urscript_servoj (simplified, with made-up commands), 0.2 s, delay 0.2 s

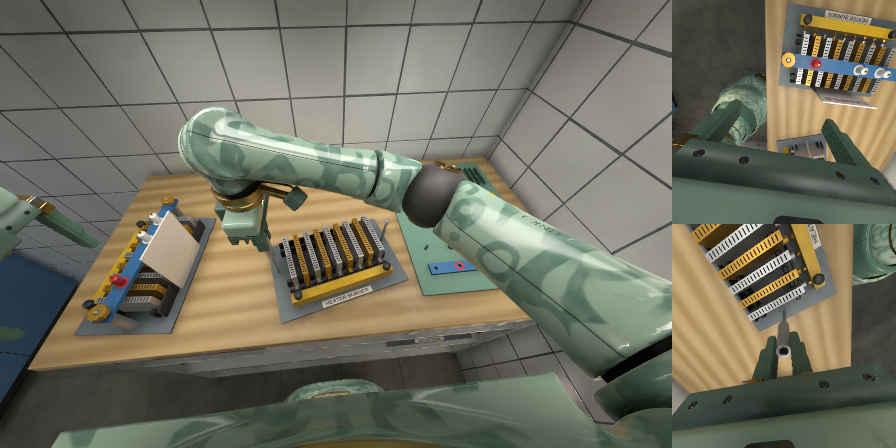R joints 81 -8 -74 85 120 -135 -131, 405 111 150, 1 0 -100, -100 2 -1, 17. L joints 62 85 -31 139 156 -136 6, 301 344 248, 1 0 -100, 98 -18 1, 110. Torso joints 309. Base. Camera 152 -7 517, 61 -6 -79, -10 -100 0
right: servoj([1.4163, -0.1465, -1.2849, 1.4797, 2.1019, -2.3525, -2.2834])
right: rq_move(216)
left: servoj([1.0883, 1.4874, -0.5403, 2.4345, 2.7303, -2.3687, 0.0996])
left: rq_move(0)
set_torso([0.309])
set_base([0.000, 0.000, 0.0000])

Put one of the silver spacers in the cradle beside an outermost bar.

right: servoj([1.2718, -0.1496, -1.2814, 1.4581, 1.9262, -2.3263, -2.3628])
right: rq_move(255)
left: servoj([1.0940, 1.4861, -0.5402, 2.4341, 2.7383, -2.3751, 0.1056])
set_torso([0.308])
set_base([0.000, 0.000, -0.0001])
